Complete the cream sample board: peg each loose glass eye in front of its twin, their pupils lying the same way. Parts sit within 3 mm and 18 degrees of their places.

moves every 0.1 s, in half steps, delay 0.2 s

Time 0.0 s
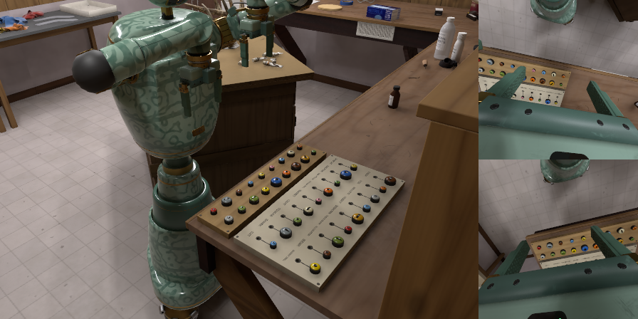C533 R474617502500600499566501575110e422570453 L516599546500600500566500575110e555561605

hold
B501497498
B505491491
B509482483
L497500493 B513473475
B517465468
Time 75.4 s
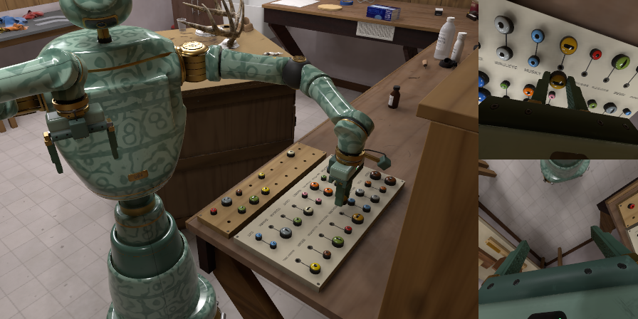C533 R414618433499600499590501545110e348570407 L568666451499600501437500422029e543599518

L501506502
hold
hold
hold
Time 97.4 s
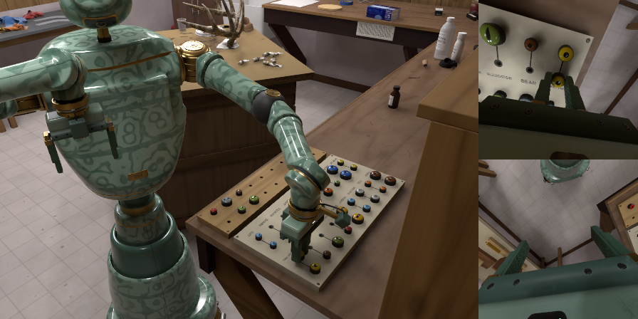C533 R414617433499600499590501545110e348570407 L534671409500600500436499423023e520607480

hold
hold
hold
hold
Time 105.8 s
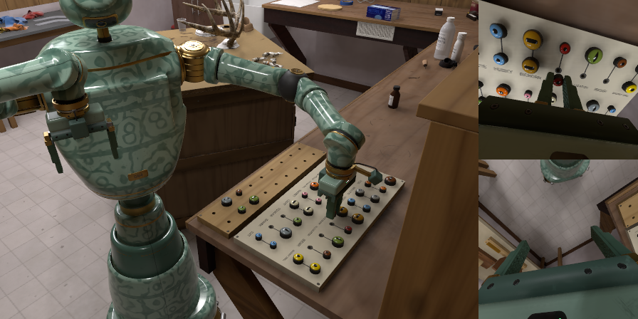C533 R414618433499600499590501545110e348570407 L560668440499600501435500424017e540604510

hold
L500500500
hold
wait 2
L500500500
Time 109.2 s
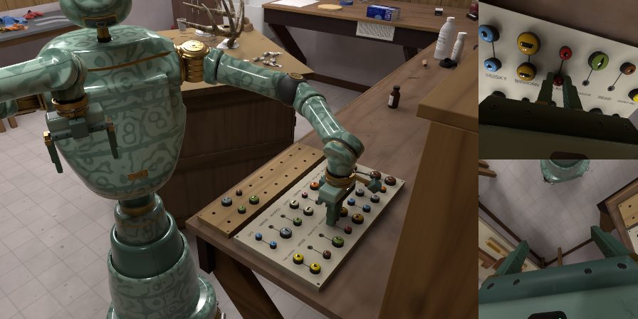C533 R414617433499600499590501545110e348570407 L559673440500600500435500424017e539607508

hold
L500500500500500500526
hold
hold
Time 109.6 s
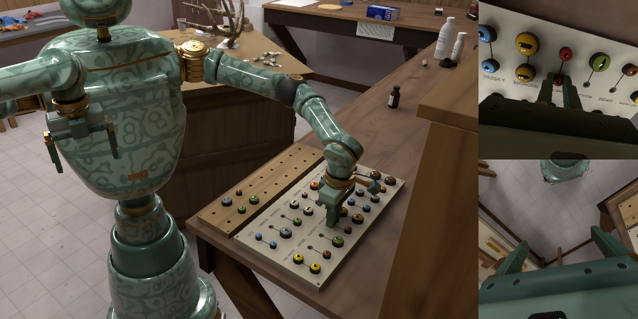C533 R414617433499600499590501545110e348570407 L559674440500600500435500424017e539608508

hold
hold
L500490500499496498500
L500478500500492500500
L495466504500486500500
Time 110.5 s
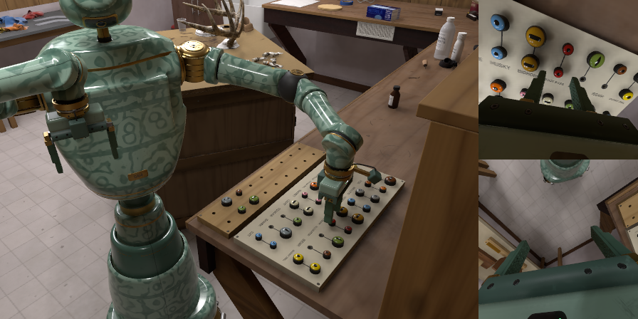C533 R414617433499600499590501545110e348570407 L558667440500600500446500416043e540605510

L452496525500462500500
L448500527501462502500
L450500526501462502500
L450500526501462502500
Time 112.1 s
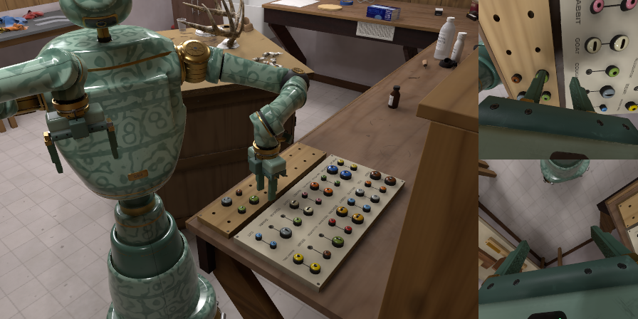C533 R414617433499600499590501545110e348570407 L517665461500600500551500414043e543611529

L477530511501470502500
L487532505501480502500
L494528502500492500500
L499518503
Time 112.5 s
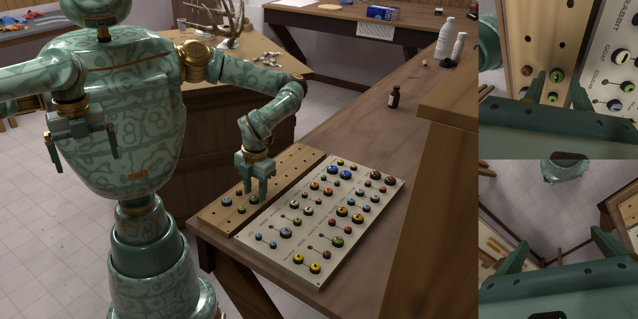C533 R414617433499600499590501545110e348570407 L510669465500600500572500431043e542615530

hold
hold
L500498500500500500460
L500498500500500500460
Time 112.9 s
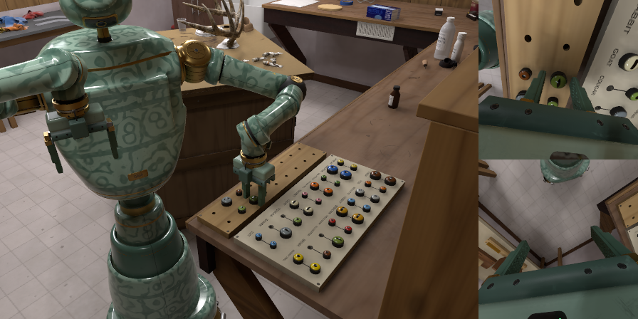C533 R414617433499600499590501545110e348570407 L509673465500600500574500433043e541617530

L500500500500500500468
hold
hold
L498488501500502500500
L498472501500506500500
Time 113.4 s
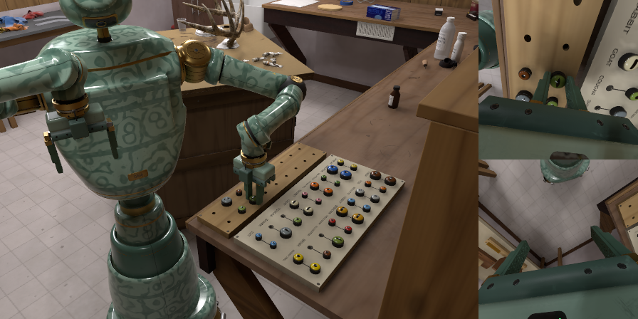C533 R414617433499600499590501545110e348570407 L509673465500600500574500433027e541617530

L504460499500514500500
L509454494500524500500
L516460487500532500500
L525472477500536500500
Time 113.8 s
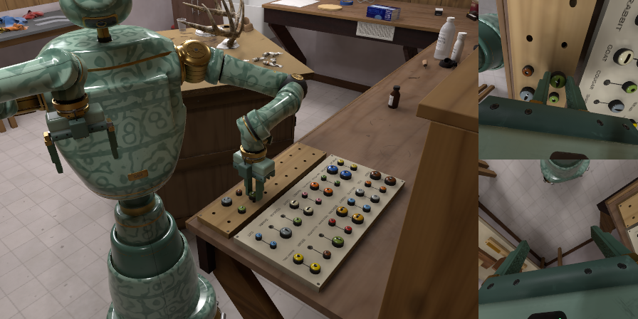C533 R414618433499600499590501545110e348570407 L509670465500600500572500431027e542615530

L533484470501538502500
L538492466500538500500
L541496467499536498500
L542498464497536499500
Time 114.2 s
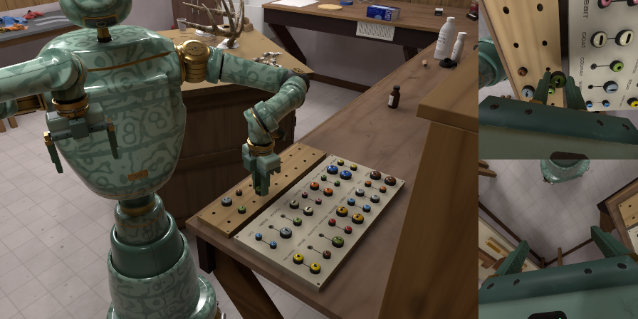C533 R414617433499600499590501545110e348570407 L515662460500600500550500413027e543610527

L540498465498538501500
L540498465500538500500
L542498464499538498500
L542500464497538499500
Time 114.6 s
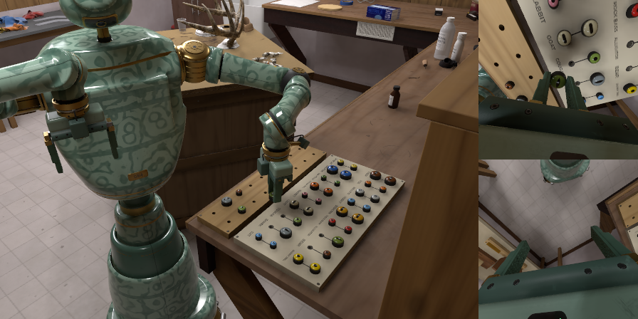C533 R414617433499600499590501545110e348570407 L522662454500600500528500404027e543608523

L540498465497538499500
L540498465497538499500
L540498465499538498500
L542498464500538500500
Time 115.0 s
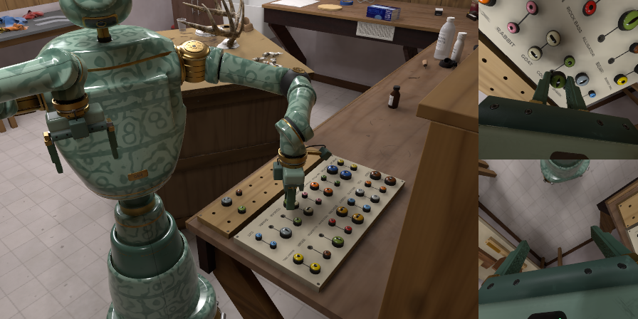C533 R414617433499600499590501545110e348570407 L533662445500600500495500400027e542606517

L542498464500538500500
L540498465497538499500
L539502468497538499500
L536510471497536499500
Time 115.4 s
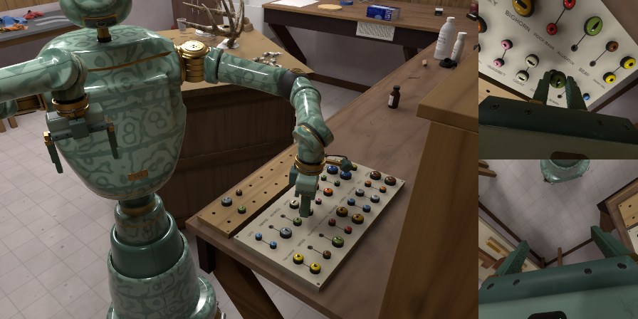C533 R414618433499600499590501545110e348570407 L542662437499600501467501406027e540604509

L529518476499534498500
L519526482499530498500
L509528490499520498500
L504526499
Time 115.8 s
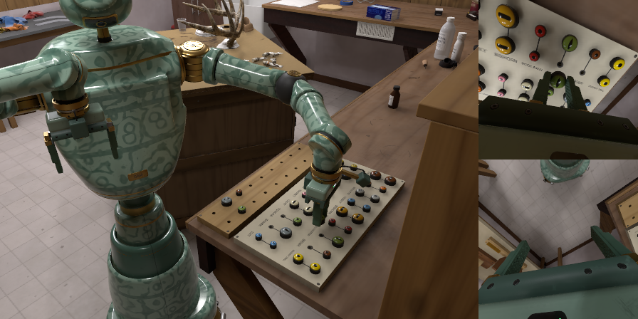C533 R414617433499600499590501545110e348570407 L550664431499600500443500418027e537603502

L500516500
L498506501
hold
hold
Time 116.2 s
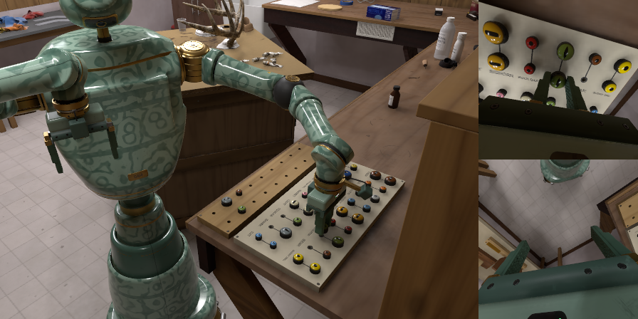C533 R414617433499600499590501545110e348570407 L551669429500600500436500423027e536606500

hold
L501500502
L500502500
L500504500
L500508500
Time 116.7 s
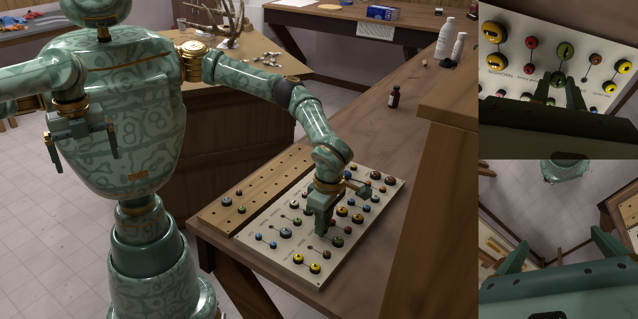C533 R414618433499600499590501545110e348570407 L551670430500600500436500423027e536606500

L500510500
L500510500
L500510500
L500510500
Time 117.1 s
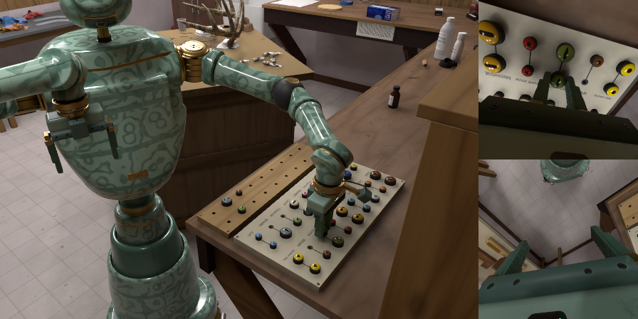C533 R414617433499600499590501545110e348570407 L551672429500600500436500423027e535607500

L500510500
hold
hold
L500500500500502500518
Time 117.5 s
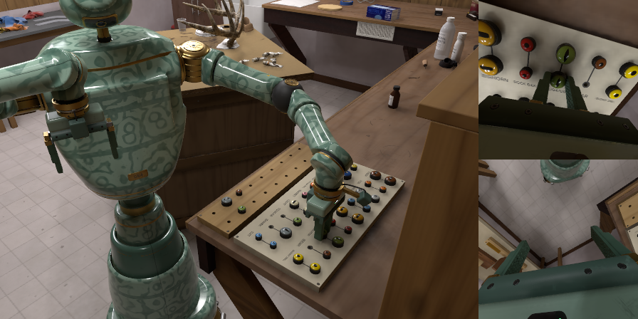C533 R414617433499600499590501545110e348570407 L551674429500600500436500423027e535608499

hold
hold
hold
hold
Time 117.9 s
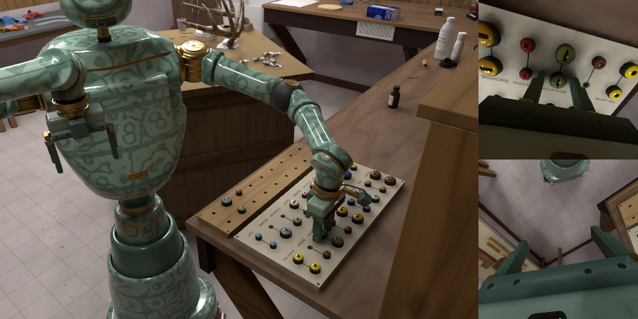C533 R414618433499600499590501545110e348570407 L551674429500600500435500424045e535608499

L499490503498496501500
L499476503498492501500
L493466505500486500500
L483464511502478499500
L465470520500470500500
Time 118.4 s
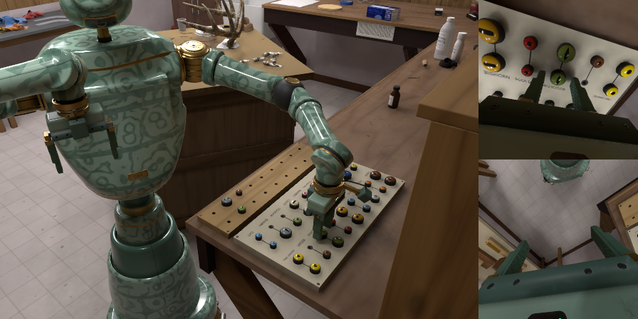C533 R414617433499600499590501545110e348570407 L551671429500600500438500421045e535607500

L448478531500466500500
L434490539503464501500
L424496542503462501500
L421500546501462502500
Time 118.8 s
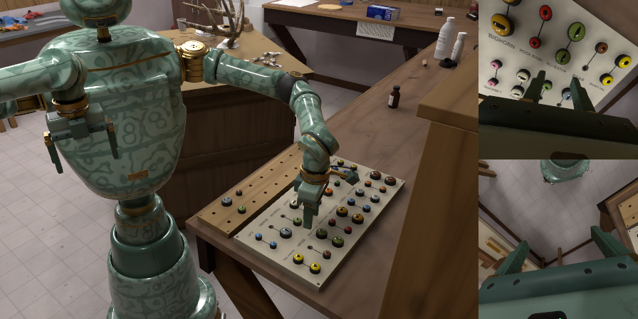C533 R414618433499600499590501545110e348570407 L544665433501600499455500411045e538605506

L419502547501464502500
L419502547501464502500
L421500546503464501500
L421500546503464501500
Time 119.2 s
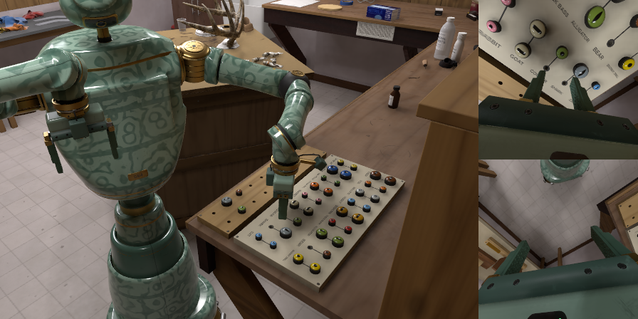C533 R414617433499600499590501545110e348570407 L525665444500600499484499401045e541607514

L419502547503464501500
L419502547501464502500
L419502547501464502500
L424508542503464501500
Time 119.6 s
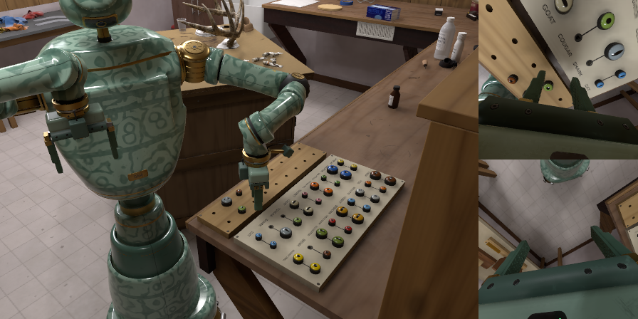C533 R414618433499600499590501544110e348570407 L508665453500600500512500401045e541610518

L431514538503464501500
L447522529500466500500
L465532520500470500500
L481532512501482502500
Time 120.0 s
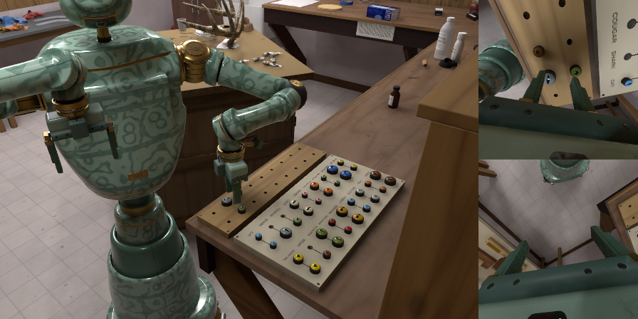C533 R414618433499600499590501545110e348570407 L493667462500600500538500408045e540616518

L491526506501494502500
L498516501
L500506500
hold
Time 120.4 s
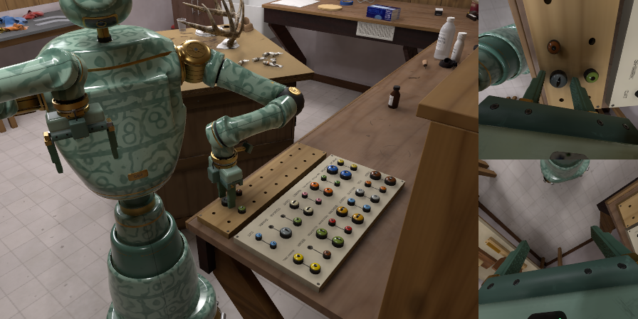C533 R414617433499600499590501545110e348570407 L489673464500600500548500413045e538621518

L499500503
L499500503500500500460
L500500500500500500460
L500498500500500500466
hold
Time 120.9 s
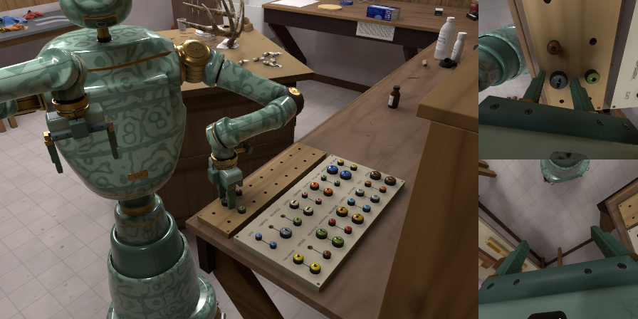C533 R414617433499600499590501545110e348570407 L489674464500600500548500412033e538621518

hold
L500488500500502500500
L500470500500506500500
L502458499500514500500
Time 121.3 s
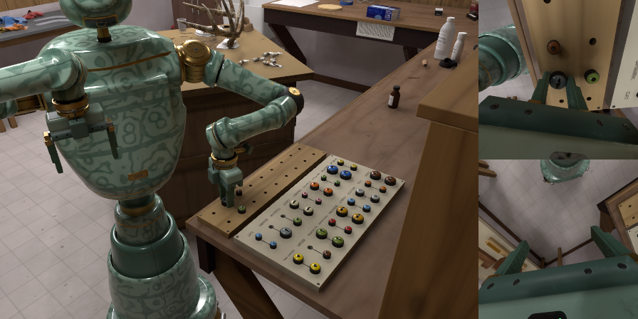C533 R414618433499600499590501545110e348570407 L489673464500600500548500412029e538621518

L507456495500524500500
L516462487500530500500
L525472477500534500500
L532484472500536500500
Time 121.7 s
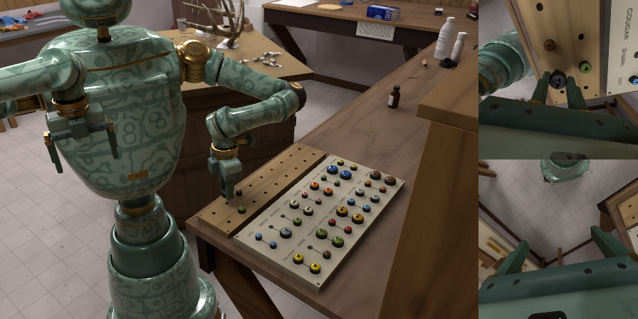C533 R414617433499600499590501545110e348570407 L491665463500600500536500407029e539617517

L535492469500536500500
L537498468500536500500
L537500468499536498500
L539498468497534499500
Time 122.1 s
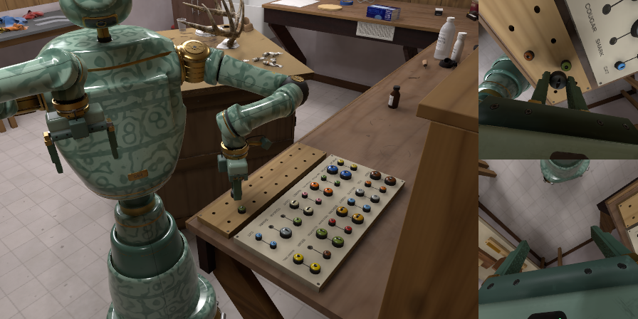C533 R414618433499600499590501545110e348570407 L498662457499600500510500400029e540612516

L537498468498536501500
L537498468500536500500
L539498468499536498500
L539498468497536499500
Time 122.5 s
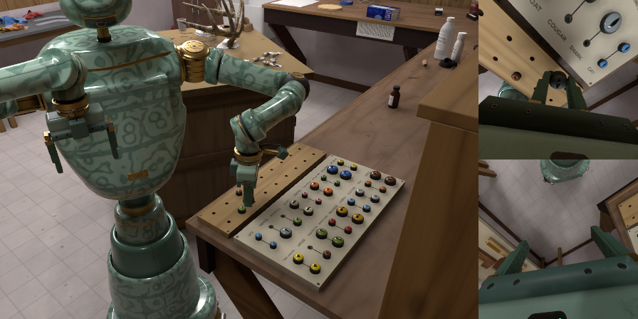C533 R414617433499600499590501545110e348570407 L506662450499600500482500402029e541609514

L537498468498536501500
L535504469500536500500
L532510472499536498500
L524518480497532499500
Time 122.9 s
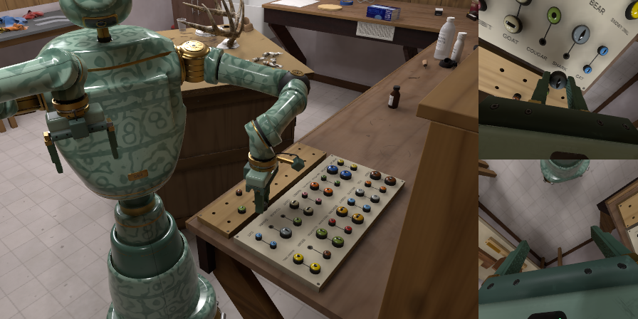C533 R414617433499600499590501545110e348570407 L514662443499600500457500410029e540606511

L516528485498528501500
L508530493500518500500
L504524499
L500514500
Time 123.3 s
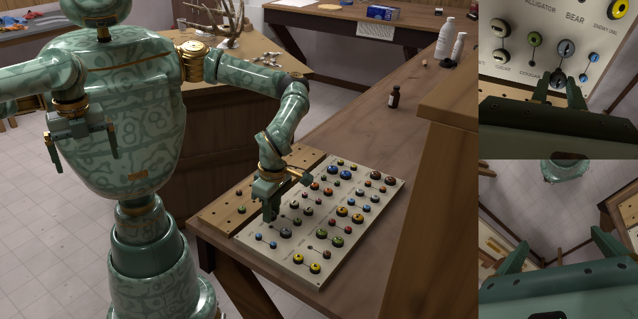C533 R414617433499600499590501545110e348570407 L519666439499600500439500421029e539606508

hold
L499500503
hold
hold
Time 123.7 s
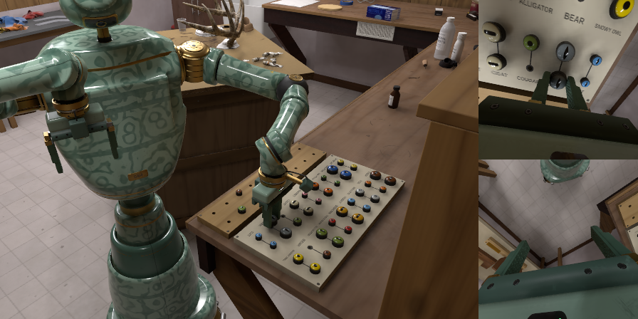C533 R414617433499600499590501545110e348570407 L519670438500600500436500423029e539608508

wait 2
L500500500
L500502500
L500506500
L498510501
L498512501
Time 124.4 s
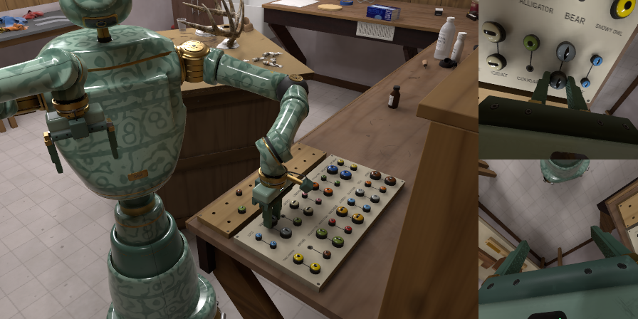C533 R414618433499600499590501545110e348570407 L520670438500600500436500423029e539608508

L500510500
L500510500
L500510500
L500508500
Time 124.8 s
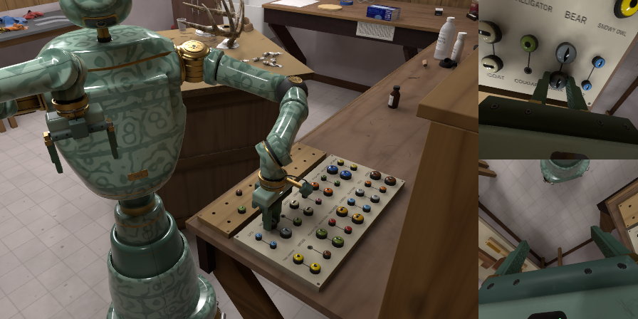C533 R414617433499600499590501545110e348570407 L519673438500600500436500423029e538609508

hold
hold
L501502502500500500510
hold
hold
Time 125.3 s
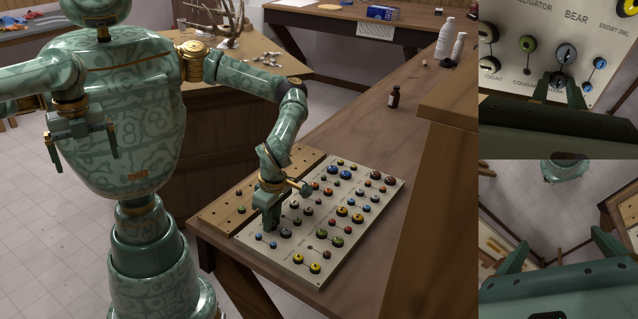C533 R414617433499600499590501545110e348570407 L519674438500600500436500423029e538610508

hold
L500498500
L500488500
L498474501
L490466508
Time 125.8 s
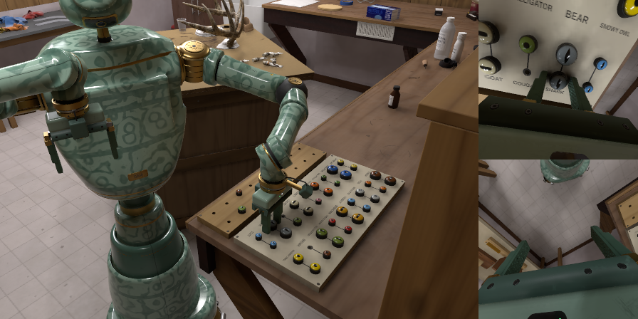C533 R414618433499600499590501545110e348570407 L519674438500600500436500423039e538610508

L479462519500502500500
L464470534
L447480546
L438494554
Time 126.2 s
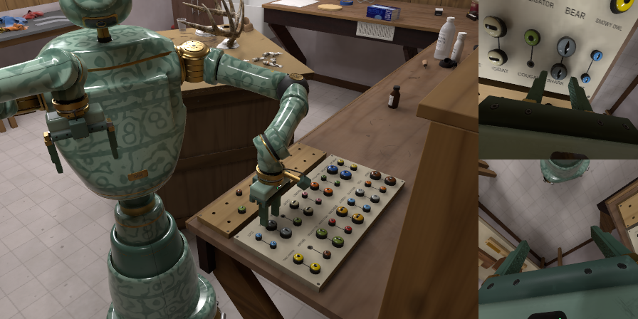C533 R414618433499600499590501545110e348570407 L517668440500600500436500423039e539607509

L436510555
L447524545
L465532531
L482532515
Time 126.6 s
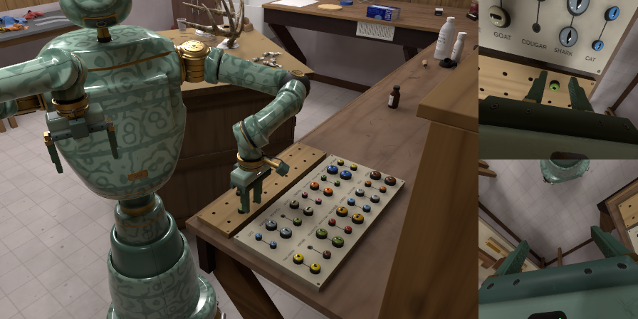C533 R414617433499600499590501545110e348570407 L505666451500600499436499423039e541607514

L493526505
L498516501
L500506500500502500500
hold
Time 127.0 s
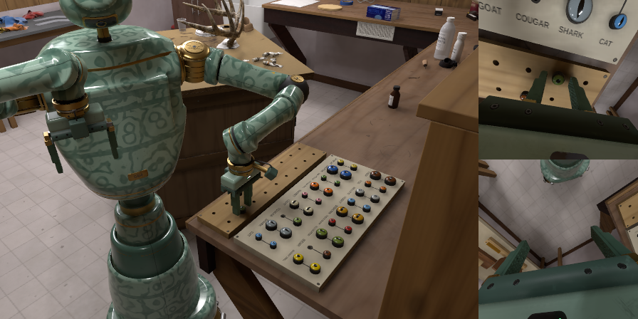C533 R414617433499600499590501545110e348570407 L500673455500600500436500423039e540611515

hold
L501498502500500500461
hold
hold
